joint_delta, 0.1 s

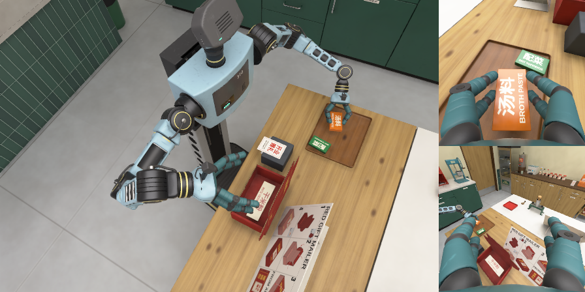R joints 44 79 9 104 -56 81 -109, 429 -313 1405, 58 72 -38, 78 -62 2, 112, tips 19 -66 131, 19 66 131, -19 66 131, -19 -66 131. L joints -16 55 2 88 109 -59 4, 426 353 860, 38 -67 -64, -87 -49 0, 43, tips 19 30 131, 19 -30 131, -19 -34 131, -19 33 132. Torso joints 769. Base. Camera 619 -513 2088, -39 30 -87, 75 65 -11

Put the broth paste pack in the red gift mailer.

R498499503500499501500500 L470510509556492512525501t500500500i500500500m500516497r500485497 B500500500
